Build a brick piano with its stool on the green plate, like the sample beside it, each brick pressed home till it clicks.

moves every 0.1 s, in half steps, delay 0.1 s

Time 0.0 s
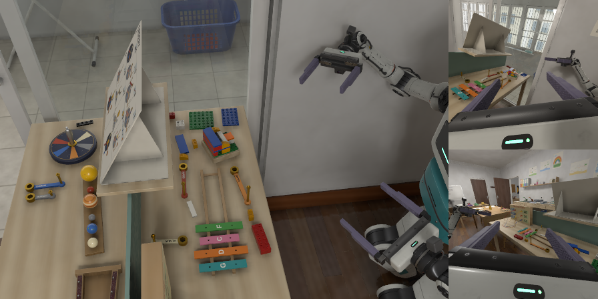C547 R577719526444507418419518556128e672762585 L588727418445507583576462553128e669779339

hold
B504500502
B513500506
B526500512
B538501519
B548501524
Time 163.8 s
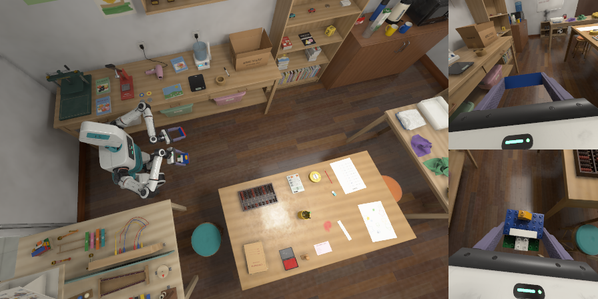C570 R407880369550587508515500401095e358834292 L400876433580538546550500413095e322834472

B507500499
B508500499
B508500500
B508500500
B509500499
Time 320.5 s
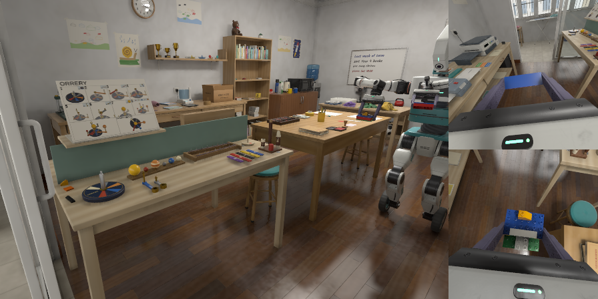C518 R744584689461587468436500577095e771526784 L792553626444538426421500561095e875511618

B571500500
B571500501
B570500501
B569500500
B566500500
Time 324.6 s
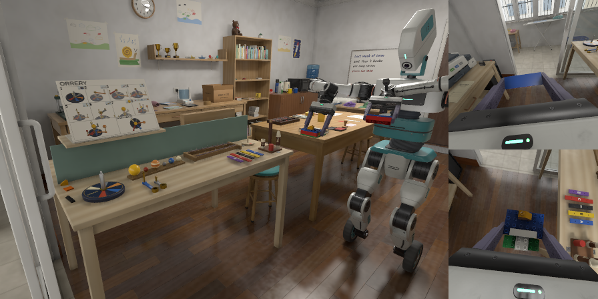C518 R615584582461586468436500577095e642526676 L662553519444538426420500561095e746511511

B569500499
B570500500
B572500500
B573500500
B574500500
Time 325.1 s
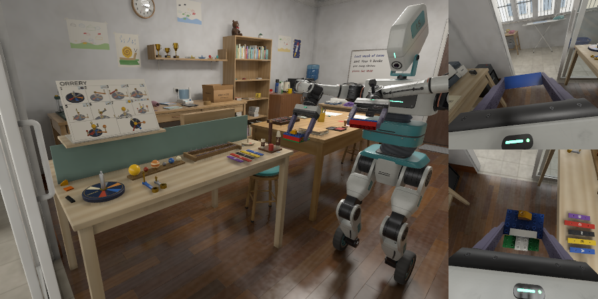C518 R588584560461586468436500577095e618526657 L636553497444538426421500561095e722511491

B574500500
B574500499
B574500499
B574500500
B574500500
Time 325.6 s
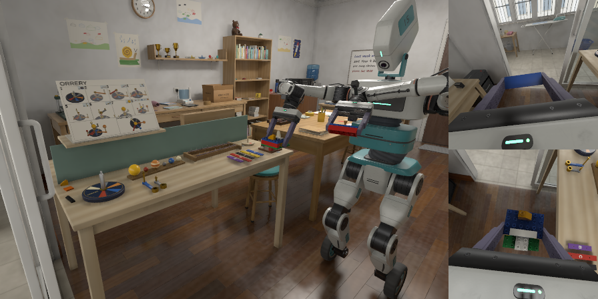C518 R553584532461586468436500577095e580526626 L601553469444538427421500561095e684511460

B574500500
B573500500
B571500500
B569500499
B568500499
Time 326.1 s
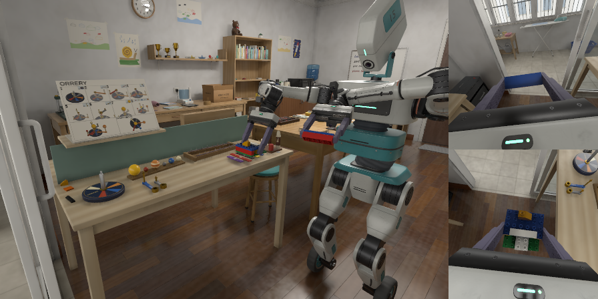C518 R522584506461587468436500577095e549526600 L569553443444538427421500561095e653511435

B566500500
B564500500
B562500500
B560500500
B557500500
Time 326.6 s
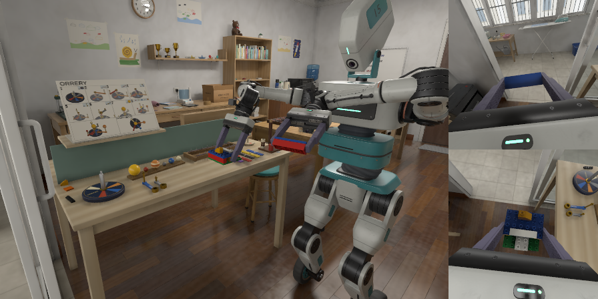C518 R495584484461587468436500577095e522526578 L542553421444538427421500561095e626511412

B553500500
B550500500
B547500499
B544500499
B540500500
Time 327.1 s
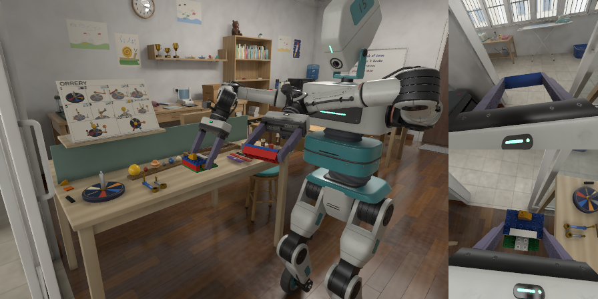C518 R473584466461587468436500577095e501526561 L520553403443538427421500561095e604511395

B536500500
B532500500
B528500500
B524500500
B520500500
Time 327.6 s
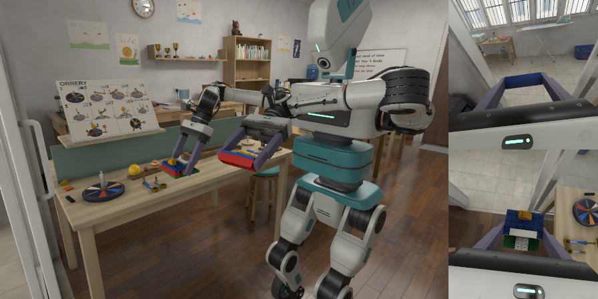C518 R460584455461587468436500577095e490526552 L507553392444538427421500561095e593511386

B516500500
B512500500
B507500500
B503500500
hold
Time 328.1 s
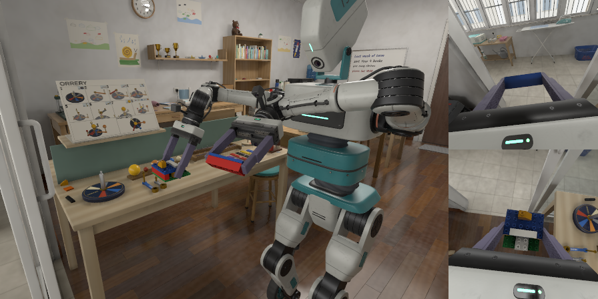C518 R453584450461587468436500577095e484526547 L500553387444538427421500561095e587511381

hold
hold
R497502515500506500500
R496506536500516500500
R491512561500528500500
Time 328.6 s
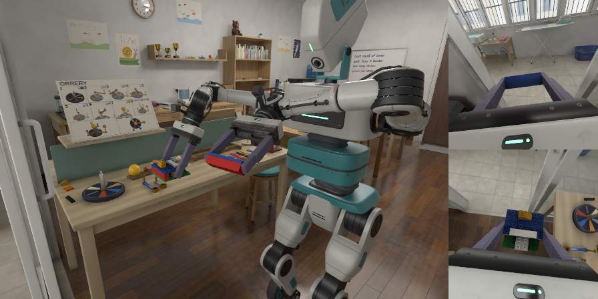C518 R453584452460586469438500578095e484526548 L501553387443538427421500561095e587511381

R488516583500538500500
R487518599500544500500
R487520607500548500500
R486520608501548498500
R486520608501548498500
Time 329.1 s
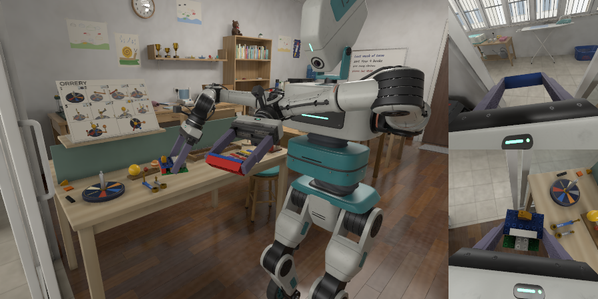C518 R450589478451586486474500597095e489530563 L501553387443538427421500561095e587511381

R489520608502550501500
R489520608502550501500
R489518608500548500500
R491520609501548498500
R491520609502548501500
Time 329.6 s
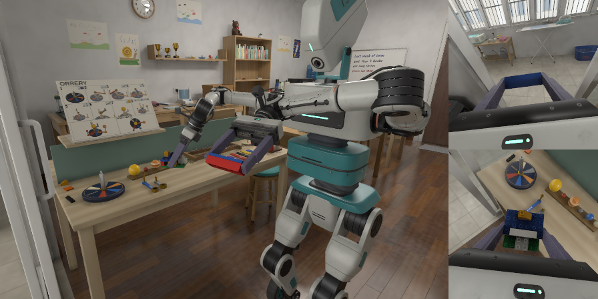C518 R447594504450586507516501599095e495533573 L501553387443538427421500561095e587511381

R491520609502550501500
R492522607500550500500
R491524604500548500500
R493530601500546500500
R495536595500542500500
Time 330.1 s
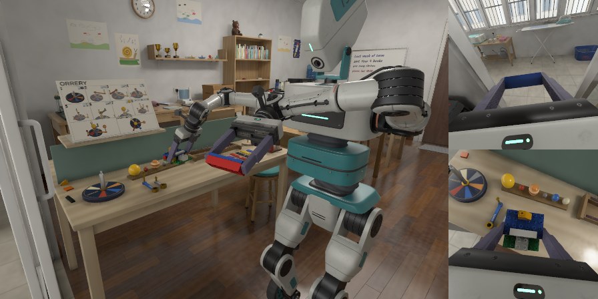C518 R445601534459587529559500581095e503535583 L501553387443538427421500561095e587511381

R497538574501534498500
R496538553502524501500
R499530528502512501500
R500520512500504500500
hold
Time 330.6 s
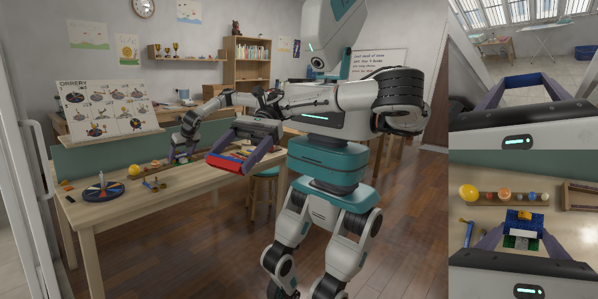C518 R444611552469586540579500561095e506536586 L501553387443538427421500561095e587511381

hold
R501500498
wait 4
R498500499
hold
hold
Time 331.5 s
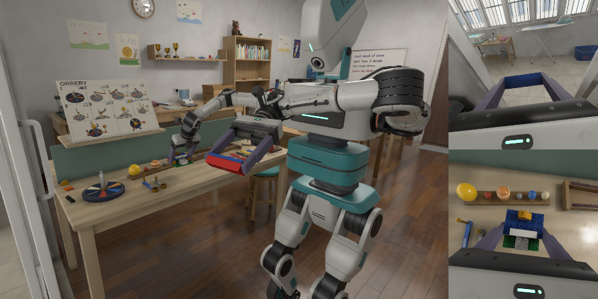C518 R444612552469587539579500561095e506536586 L501553387443538427421500561095e587511381

hold
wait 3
R502524501
R502550501500502500500
R502566501
R501566498
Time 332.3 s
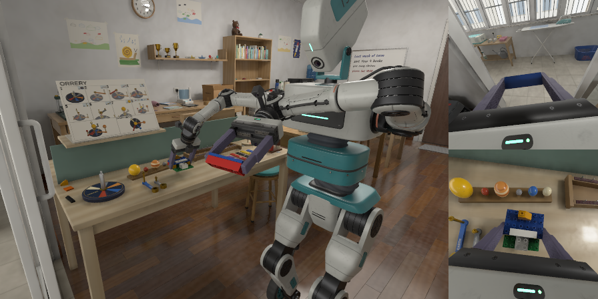C518 R444621552470586540580500561095e504537584 L501553387443538427421500561095e587511381

R500548500
R500524500
R500508500
hold
hold
R500502500500500500511
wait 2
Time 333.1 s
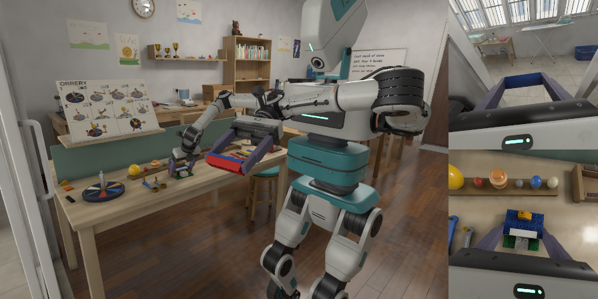C518 R444628552469586540579500561095e502538582 L501553387443538427421500561095e587511381

hold
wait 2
R502502501
hold
hold
R502472501 L512506503504500498500
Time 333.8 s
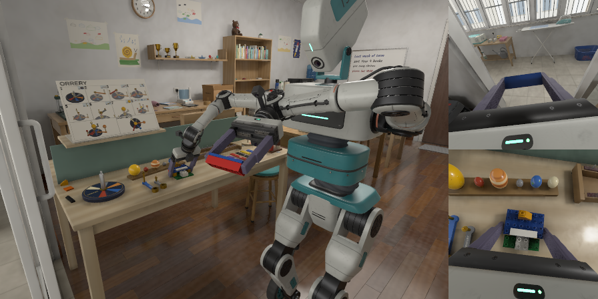C518 R444628552469586540579500561106e502538582 L501553387443538427421500561095e587511381

R502440501 L527516506509500494500
R500424500 L551526510514500490500
R498430499 L569536512519500486500
R499446494500496500500 L581546515521500483500
R503460488500490500500 L589548518523498479500
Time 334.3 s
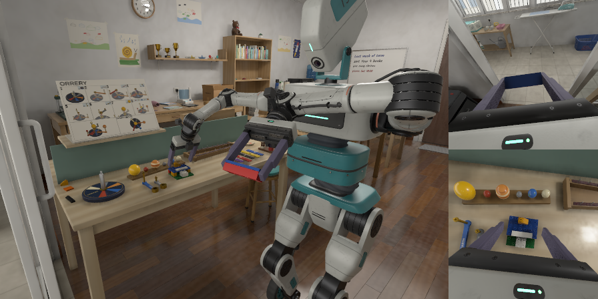C518 R444611552469587539579500562106e506536586 L515561390448553433421500562095e594513374

R510460471500476500500 L586546518524498482500e544498474
R515454452501462498500 L578540516521500483500e543484483
R518458436500450500500 L557530511516500487500e535486487
R523470424500442500500 L536520507511498490500
R527476419500438500500 L517510504
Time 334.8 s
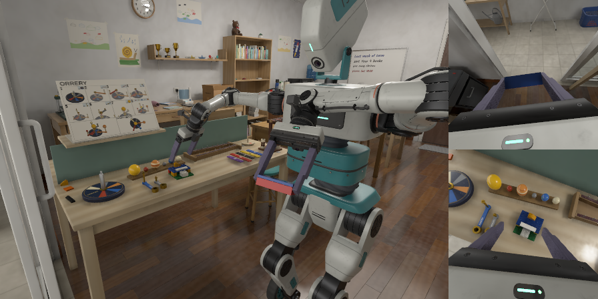C518 R449600538456586525549500587106e509536589 L533570394456570444421500561095e604512369

R527478419500436500500 L506502502501500498500
R527476419500438500500
R529474419500438500500
R528470418498438499500
R528470420499438497500
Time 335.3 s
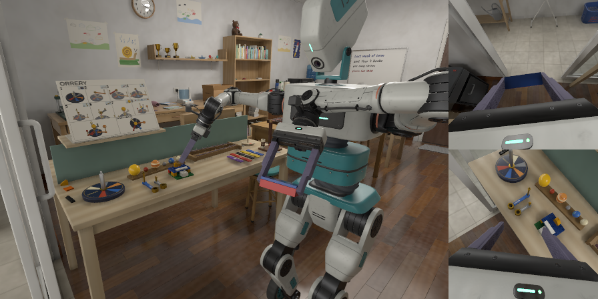C518 R456593515450586496492500600106e510535590 L534570394457571444421500561095e604512369

R530472422501440498500
R530474429500446500500
R525480447498458499500
R518486466498472499500
R508494484
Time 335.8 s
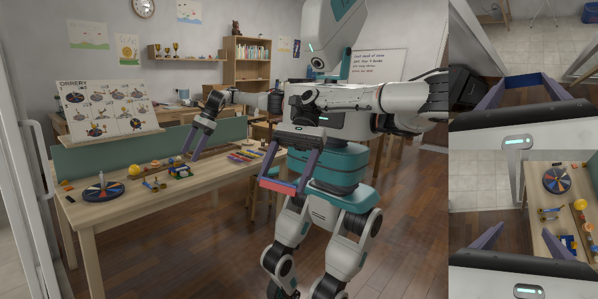C518 R463587500456587476451500587106e509535589 L534570394457571444421500561095e604512369

hold
R500500500500500500500
R499500502
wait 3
B503500500
B511500500
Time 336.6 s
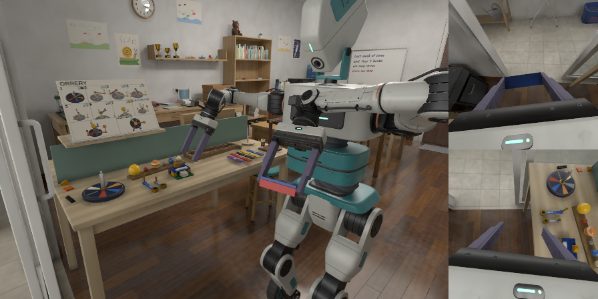C518 R463587498457587475449500586106e508535588 L534570394457571444421500561095e604512369

L498502499 B523500500
B535500500
B546500501
B554500501
B560500501
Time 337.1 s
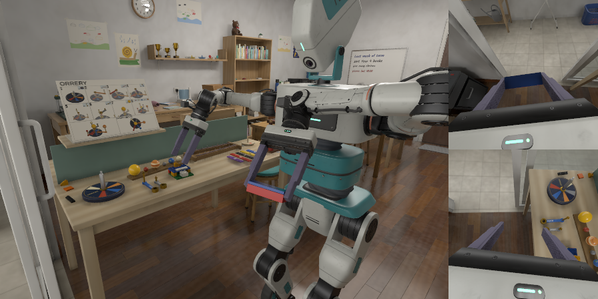C518 R452587489457587474449500586106e497535580 L523570385457570444421500561095e593512360

B563500500
B563500500
B561500501
B557500501
B551500500
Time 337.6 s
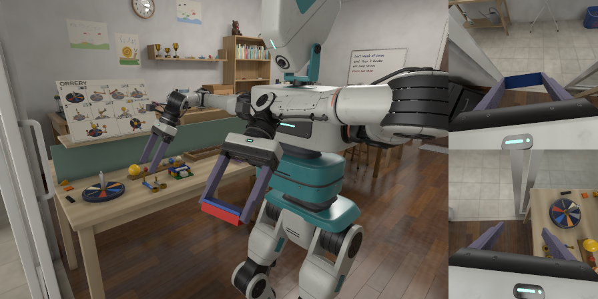C518 R423587465457587474448500586106e466535554 L495571361457571444421500561095e562512335

B543500500
B532500501
B520500501
B508500500
B502500497
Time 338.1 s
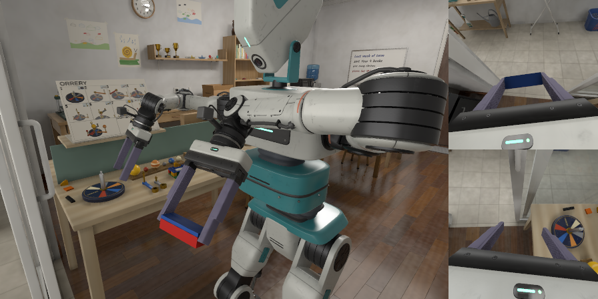C518 R409587453458587475448500586106e454535544 L480571349457571444421500561095e550512325

B501500491
B502500485
B504500478
L499500502 B506500472
B508500466
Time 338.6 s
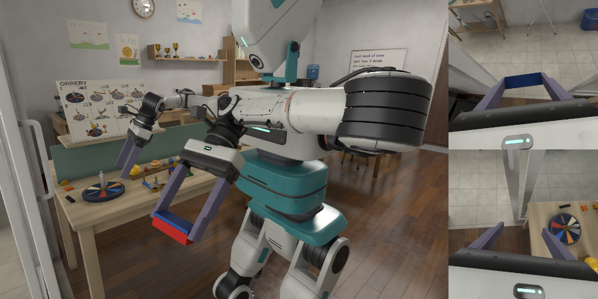C518 R409587460456587477453500588106e459535549 L474570352454571446424500565095e541512324

R499500502 B508500460
B509500454
R501500503 B510499448
B511499443
L497500501 B512499439
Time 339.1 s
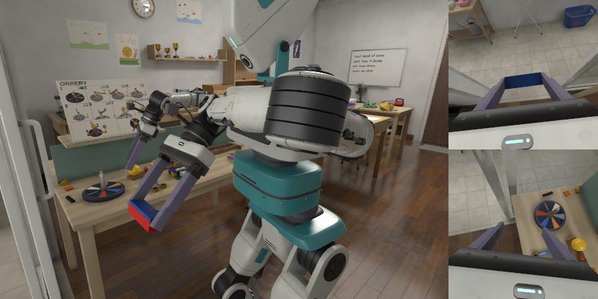C518 R409587480453587484467500594106e471535559 L458570363446571454435500576095e521512325

B513500435
B513499431
B513499427
L501498503 B514499424
R502500501 B515499422
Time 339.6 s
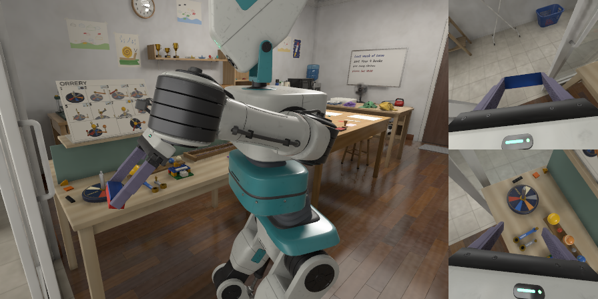C518 R418587515450587497495500600106e503535574 L431571389436571470459500591095e477512337

L500500500 B516499420
B516499418
B516499416
L500500500502502501500 B516499416
B516499416
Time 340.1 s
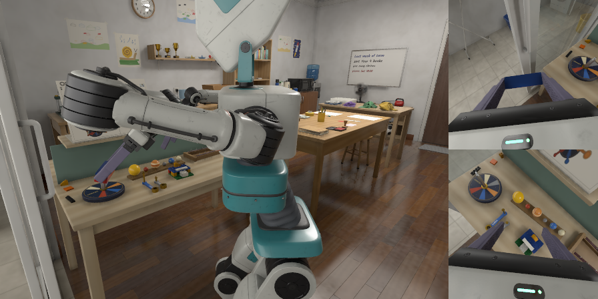C518 R438587549452587513526500597106e538535579 L412570426430571492489500599095e439513361

L500500500500500500500 B516498417
B516498418
B515499420
B515499422
B514499424
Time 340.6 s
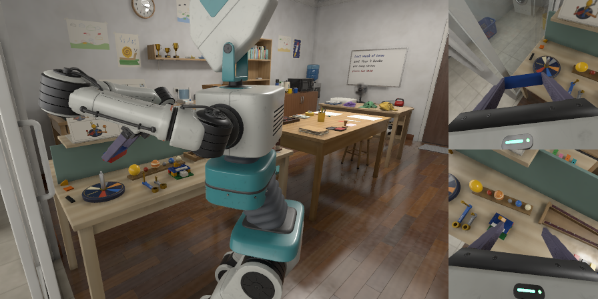C518 R468587575458587527555500584106e572535573 L405571466431571515521500598095e411513396

B514499427
B513499430
B513499434
B512500439
B511500444
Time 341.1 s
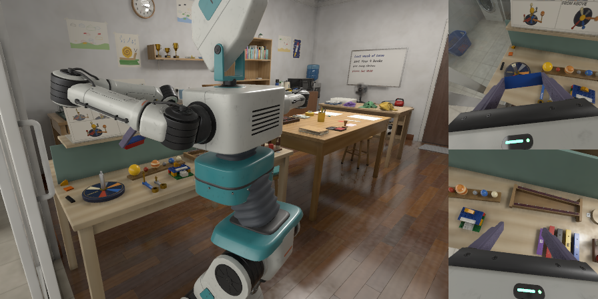C518 R496587588466587537573500568106e594535562 L408570498436571531544500590095e398513425

L499500497 B509499448
R500500500 B509499453
B508500459
R497500501 B507500466
B505500472
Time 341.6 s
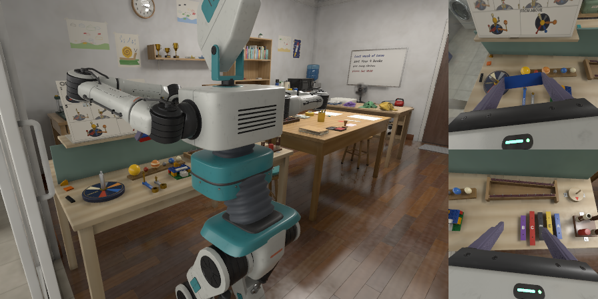C518 R522587594474587543586500552106e613535548 L417571523444571543561500579095e392513455

B504500478
R500500500 B503500484
R497500501 L497500498 B502500491
hold
hold
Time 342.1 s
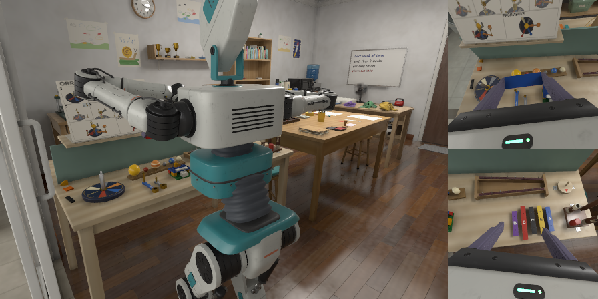C518 R529587595477587544589500546106e617535544 L420571531447571547566500575095e391513462

hold
hold
hold
B495500495
B485500483
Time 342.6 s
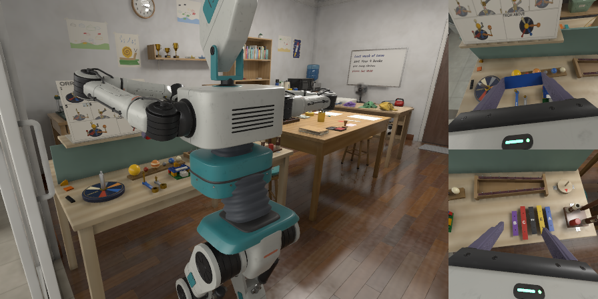C518 R529587595477587544589500546106e616535544 L420571530447571547566500575095e391513462

B472501468
R507498497 L504496498 B459502455
L504498498 B449502445
L503498499 B442503437
B439504433
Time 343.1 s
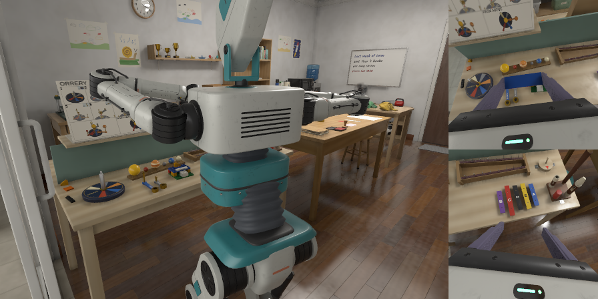C518 R567587569486587548596500529106e644535503 L449571526456571556579500562095e408513464

B440504433
B444503437
B450503444
B459502454
B470501467
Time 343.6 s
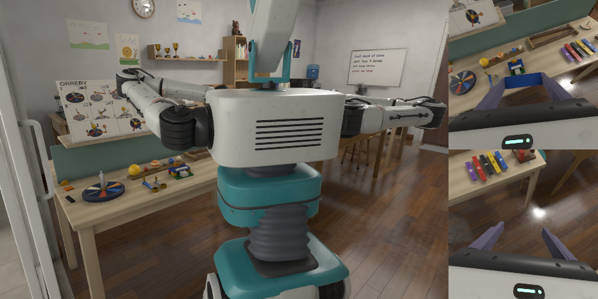C518 R607587528496587550600500507106e666535446 L481570513470570564591500543095e428513462

L499502502 B484501482
R498502503 B498500492
R497502505 L496502502 B513500490
B527499480
B539499467
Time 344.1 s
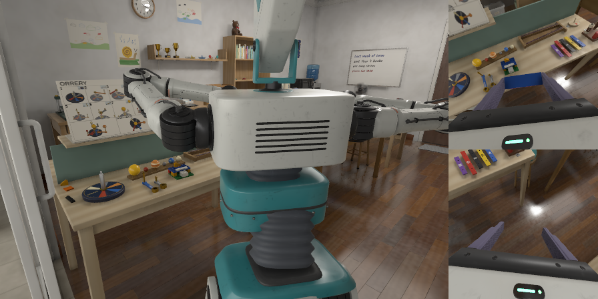C518 R614587524500587550600500501106e669535440 L488570517474570566593500536095e431513469

R502502501 B549498457
B556498451
B559497448
L502502501 B559497448
L503500499 B555497451
